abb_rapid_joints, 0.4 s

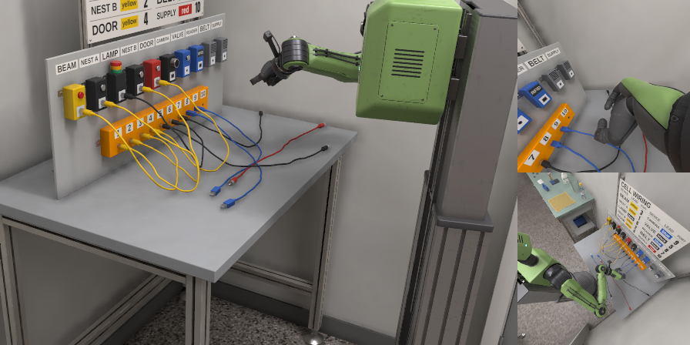R joints -11 58 139 -110 147, 406 -438 205, 71 -21 -67, -30 -95 -2, 12, tips 18 28 106, 17 66 108, 6 44 74, -10 40 66. Torso joints 754. Base. Camera 173 1283 676, 11 -91 -40, -99 -14 6
MoveAbsJ [-11.0,58.2,138.8,-109.8,146.5], vmax, fine, tool0;
g_MoveTo 11.6;
Set_thumb [17.6,28.3,106.1];
Set_index [17.3,66.1,107.8];
Set_middle [6.5,43.7,74.1];
Set_ring [-10.1,40.2,66.0];
Set_torso [754.1];
Set_base [0.0,0.0,0.0];

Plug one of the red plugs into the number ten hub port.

MoveAbsJ [-11.3,58.4,138.8,-109.3,146.6], vmax, fine, tool0;
g_MoveTo 11.4;
Set_thumb [17.5,28.1,106.1];
Set_index [17.1,66.1,107.7];
Set_middle [6.2,43.8,74.7];
Set_ring [-10.3,40.2,66.5];
Set_base [0.0,0.0,-5.3];
